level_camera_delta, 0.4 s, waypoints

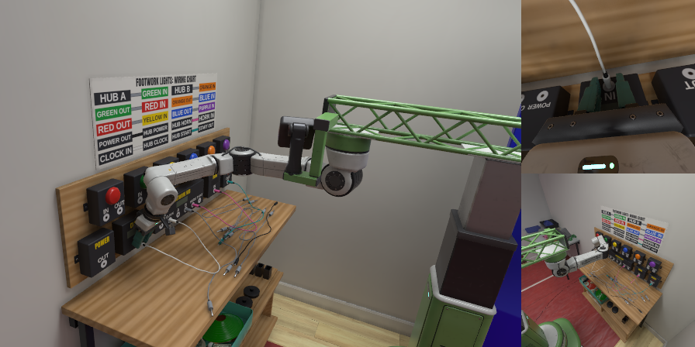R -358 644 1041, -39 91 16, -36 0 -93, 30. Base. Camera 753, 3 33 94, 100 -9 0

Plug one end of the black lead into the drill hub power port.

R573457478500502501501 B500500500
